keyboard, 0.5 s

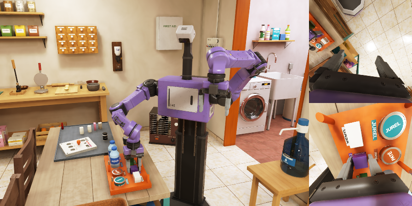R -105 653 1036, 0 100 0, -96 -1 -29, 45. L 243 303 912, 0 100 0, 90 0 -44, 94. Base. Camera 1534, 0 29 96, 100 0 0

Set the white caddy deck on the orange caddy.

R> a13 r90 w10
